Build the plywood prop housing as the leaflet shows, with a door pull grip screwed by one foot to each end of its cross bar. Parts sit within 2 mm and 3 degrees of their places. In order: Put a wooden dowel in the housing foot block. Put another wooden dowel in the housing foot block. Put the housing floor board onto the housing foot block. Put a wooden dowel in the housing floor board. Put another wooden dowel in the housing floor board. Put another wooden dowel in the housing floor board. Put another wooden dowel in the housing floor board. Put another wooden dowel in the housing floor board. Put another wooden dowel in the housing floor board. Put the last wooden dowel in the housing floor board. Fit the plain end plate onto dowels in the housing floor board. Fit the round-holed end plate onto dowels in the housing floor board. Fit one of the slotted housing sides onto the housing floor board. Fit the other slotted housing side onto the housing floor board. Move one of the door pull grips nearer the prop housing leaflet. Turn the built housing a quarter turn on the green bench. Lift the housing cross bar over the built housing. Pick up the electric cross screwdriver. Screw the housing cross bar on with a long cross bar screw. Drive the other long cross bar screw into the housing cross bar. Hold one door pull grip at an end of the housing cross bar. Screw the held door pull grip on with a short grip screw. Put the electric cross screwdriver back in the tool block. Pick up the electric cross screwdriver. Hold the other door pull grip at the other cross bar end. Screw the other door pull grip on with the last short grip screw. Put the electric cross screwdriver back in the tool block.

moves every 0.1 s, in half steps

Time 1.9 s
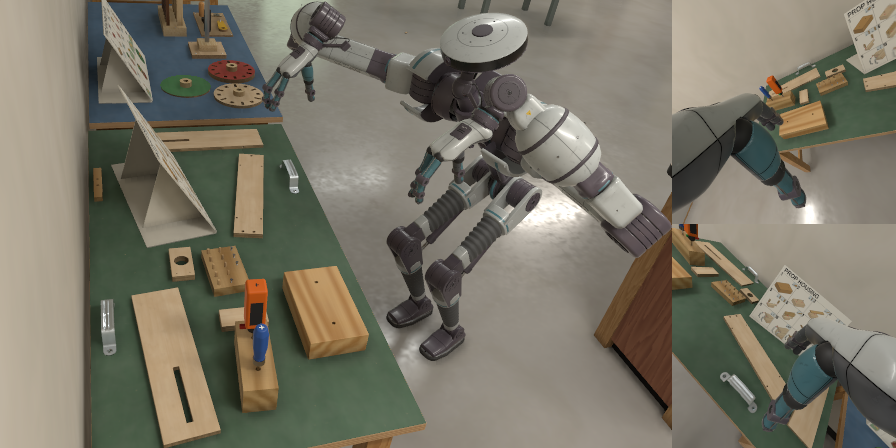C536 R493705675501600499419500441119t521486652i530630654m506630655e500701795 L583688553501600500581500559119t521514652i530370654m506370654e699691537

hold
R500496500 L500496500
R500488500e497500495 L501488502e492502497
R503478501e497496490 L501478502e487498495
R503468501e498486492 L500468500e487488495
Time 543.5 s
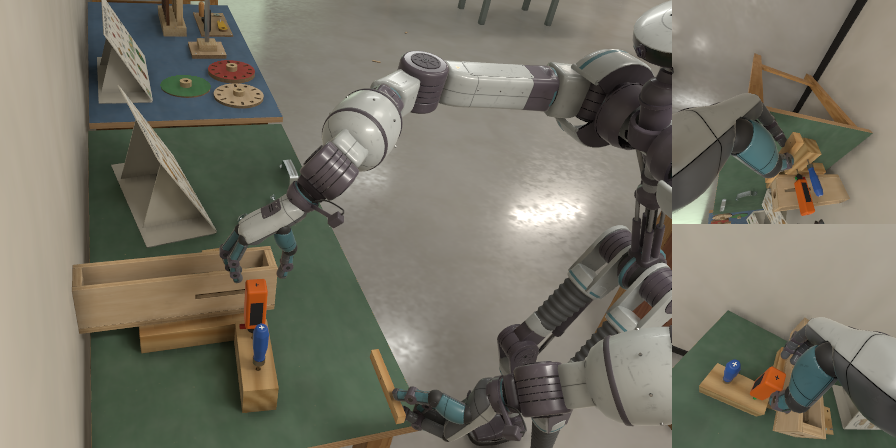C536 R488703480500600500402500482066t521515653i530601655m506601655e567642589 L559728428406508533490401495005t522460653i524424655m509444579e697628395

hold
hold
hold
hold
hold
R497520499500500496500
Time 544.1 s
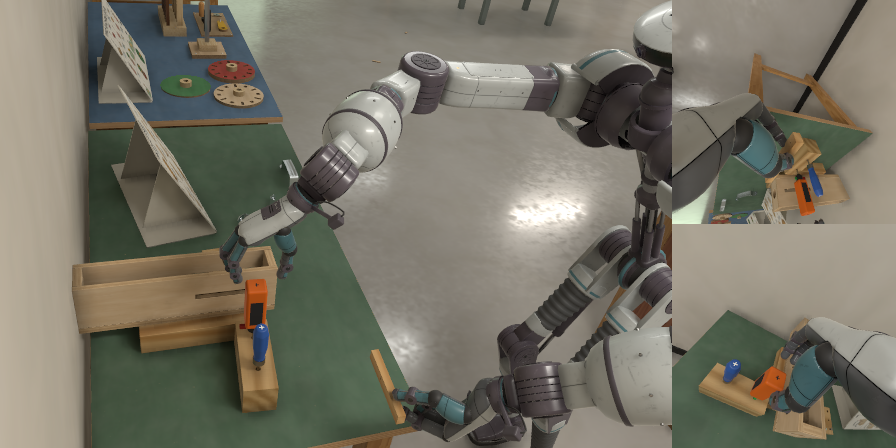C536 R488704479500600500402500482066t521515653i530601655m506601655e567642588 L559728428406508533490401495005t522460653i524424655m509444579e697628395

R494542496498500492500
R496564497
R497572499e501532497
R501576502
R503576501 L501500502
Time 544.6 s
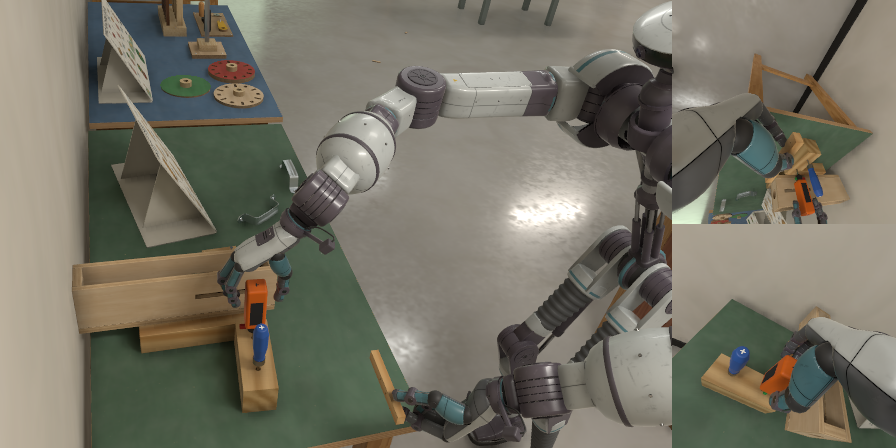C536 R488719479504600500402504482066t522515653i530601655m506601655e567650586 L559728428406508533490401495005t522460653i524424655m509444579e697628395

R503568501
R503562501
R502542499
R502528499
R502512499e500498496
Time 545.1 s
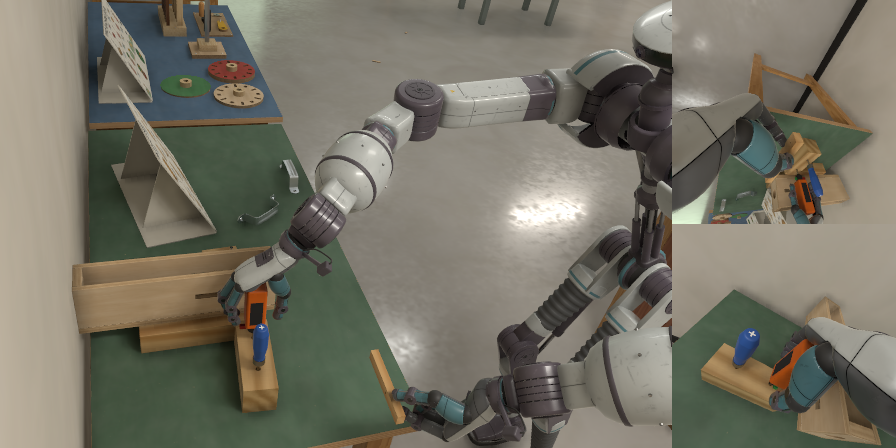C536 R488732479504600500402503482066t522515653i530601655m506601655e568658585 L558728428406508533490401495005t522460653i524424655m509444579e697628395

R502508499e500496496
hold
hold
hold
Rt500506500i500497500m500496500
Rt500507500i500495500m500494500
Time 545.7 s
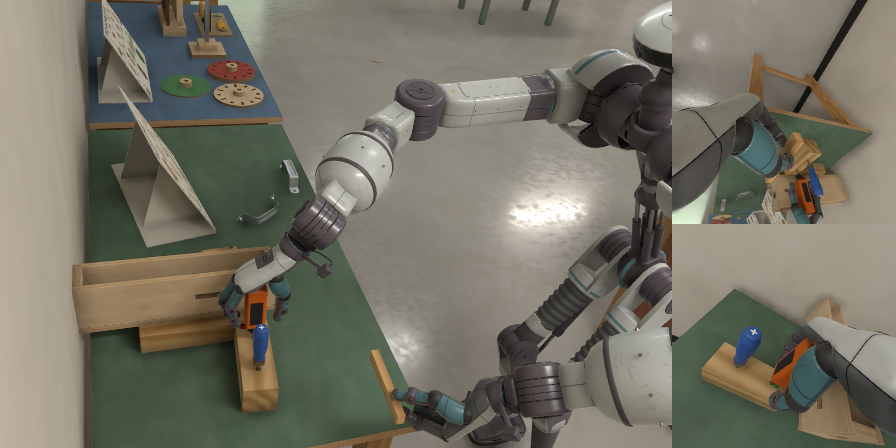C536 R488733479503600500402503482065t522516653i530601655m506601655e568657585 L559728428406508533490401495005t522460653i524424655m509444579e697628395

hold
Rt500504500i500495500m500494500
Rt500503500i500494500m500494500
Rt500503500i500494500m500494500
Rt500503500i500494500m500494500
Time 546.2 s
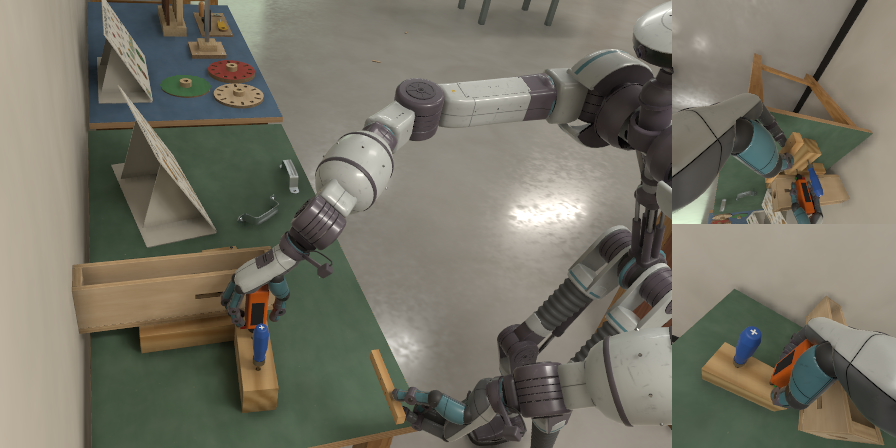C536 R488733479503600500402503482048t522523653i530592655m506591655e568657585 L559728428406508533490401495005t522460653i524424655m509444579e697628395

Rt500504500i500494500m500499500
Rt500504500i500494500
Rt500504500i500499499
Rt500504500
Rt500506499i499492499m500496499
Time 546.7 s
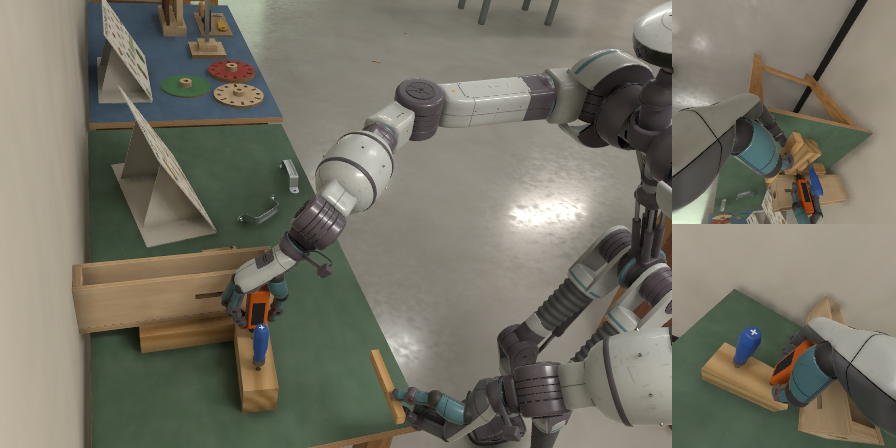C536 R488733479503600500402503482041t522529653i530589654m506590655e568657585 L559728428406508533490401495005t522460653i524424655m509444579e697628395

Rt501519495i499482496m500491497
Rt503533490i499473493m501486496
Rt503536488i500472491m501486495
R501498502502500499500t504536488i500471491m501486496
hold
hold
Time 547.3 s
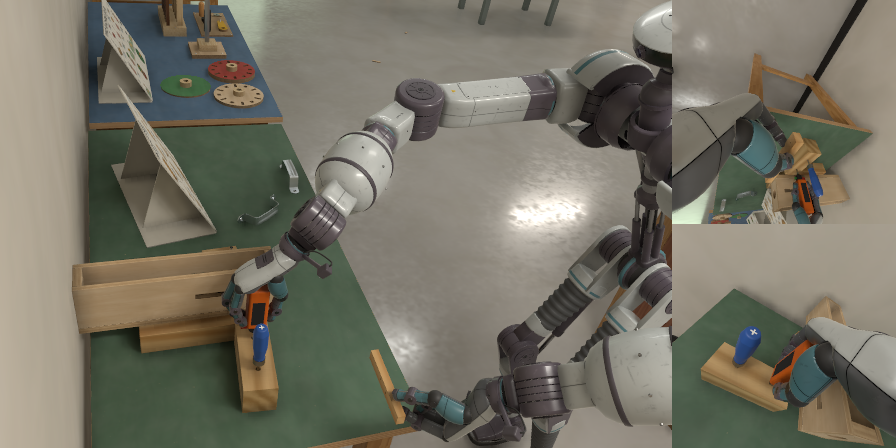C536 R488733479503600500402503482036t522531653i531586655m506587655e568657585 L559728428406508533490401495005t522460653i524424655m509444579e697628395

Rt503536487
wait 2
R501478502
R500456500
R500438500
R500434500
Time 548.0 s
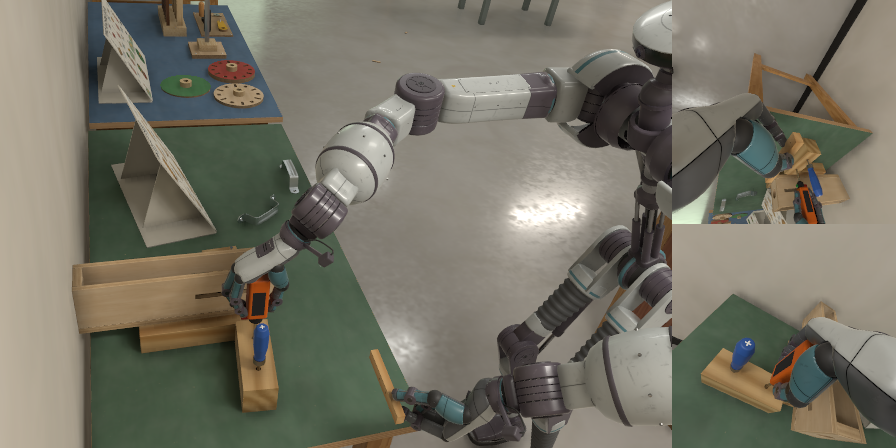C536 R488725479503600500402503482036t522531653i531586655m506587655e568654586 L558728428406508533490401495005t522460653i524424655m509444579e697628395

R498434501
R497428499500498500500e497460504
R496416500e498452501
R496402500500498500500e499448503
R495388498500496500500e502448499
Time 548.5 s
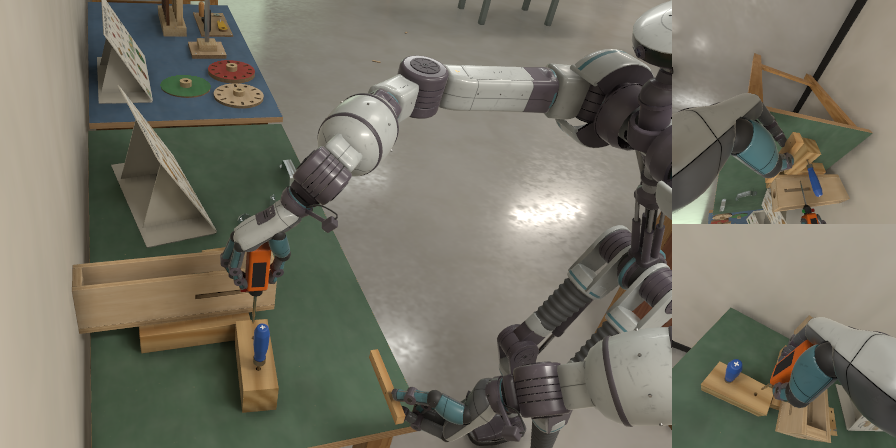C536 R487704479503600500402503481036t521531653i531586655m506587655e567643587 L558728428406508533490401495005t522460653i524424655m509444579e697628395

R494388496500492500500e503450496
R490386494501492502500e506448490
R491400495501494502500t505537487m500486495e506454486
R493418495498494501500e505462493
R494442496
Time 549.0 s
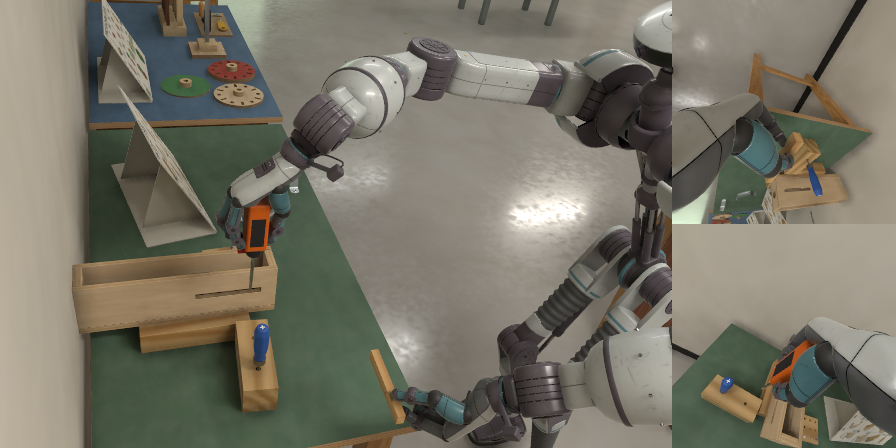C536 R485679478502600500403502474035t522531653i531586655m506587655e568631585 L559728428406508533490401495005t522460653i524424655m509444579e697628395

R497472499500498500500
hold
hold
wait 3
R501496502
hold
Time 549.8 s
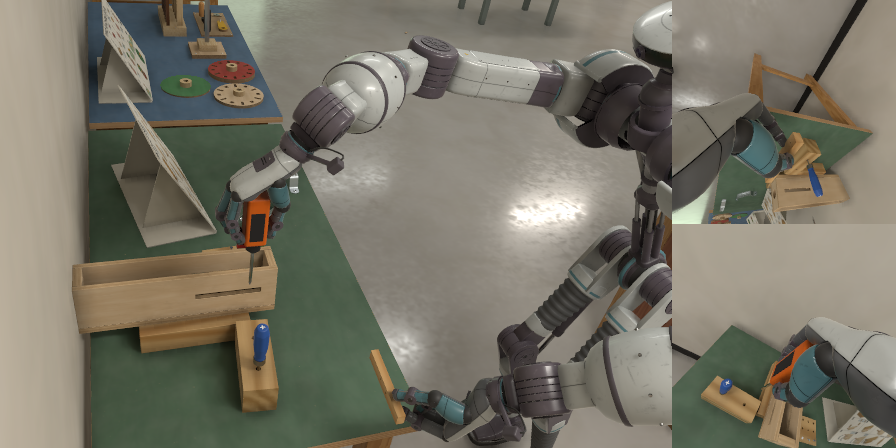C536 R485677478502600500403502474035t522531653i531586655m506587655e569630584 L559728428406508533490401495005t522460653i524424655m509444579e697628395

hold
hold
hold
B500497499
B499493499
B498487498
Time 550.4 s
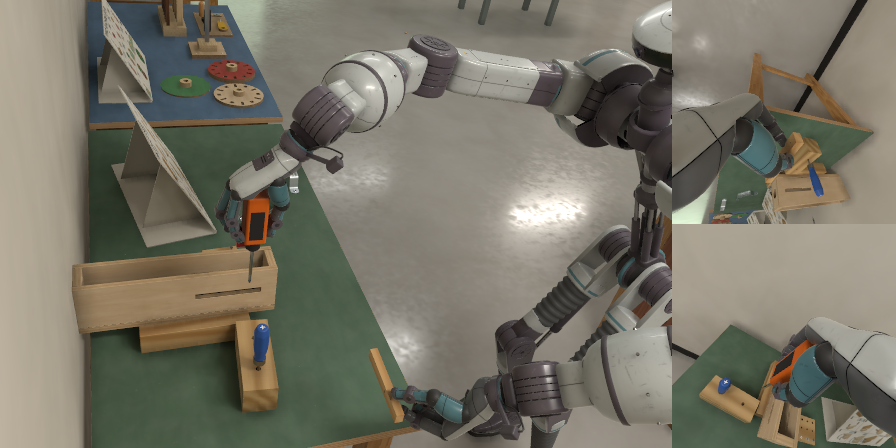C536 R484677479502600500403502474035t522531653i531586655m506587655e568630586 L558728430406508533490401495005t522460653i524424655m509444579e696628396

B497482497
B497477495
B496473495
B496469494
B496466494
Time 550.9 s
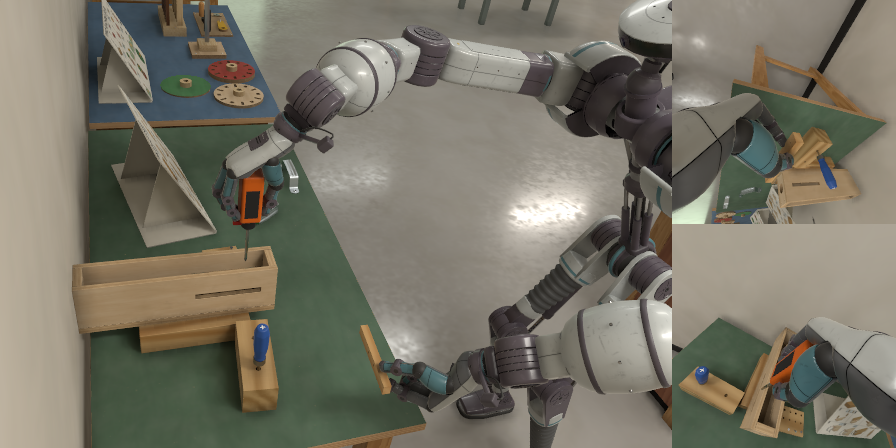C536 R480677497502600500403502476035t522531653i531586655m506587655e566630600 L553728446407508535490401495005t522460653i524424655m509444579e691628409

B495464493
B495463493
B494462493
B495462493
B495462493
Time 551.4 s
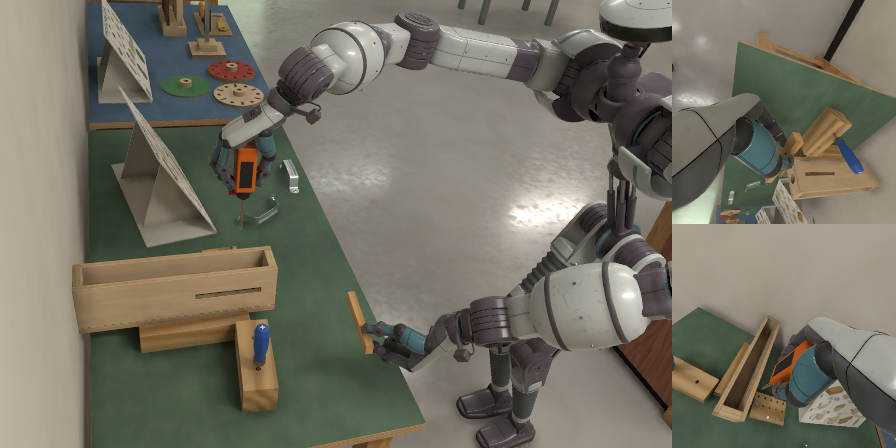C536 R475677523502600500402502479035t522531653i531586655m506587655e563630623 L546728470408508537490401496005t522460653i524424655m509444579e683628429

B495463493
B495466494
B495469494
B496473495
B497476495
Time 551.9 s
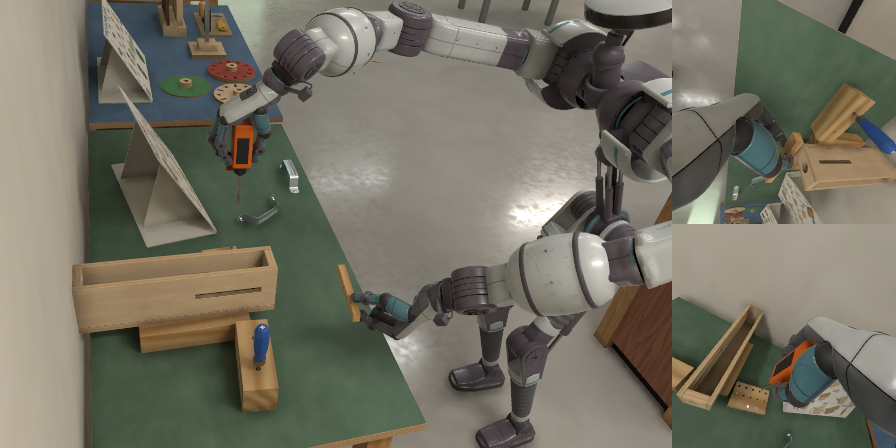C536 R471677543502600499402502481035t522531653i531586655m506587655e561630644 L541728489408508539490401496005t522460653i524424655m509444579e677628446

B498481496
B498486497
B499492499
hold
hold
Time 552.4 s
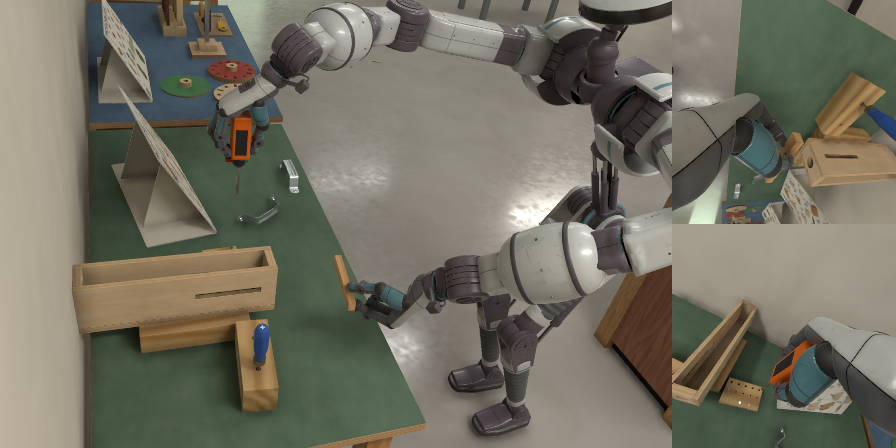C536 R469677551502600499402502481035t522531653i531586655m506587655e561630651 L539728497409508540490401496005t522460653i524424655m509444579e674628453

hold
hold
hold
hold
hold
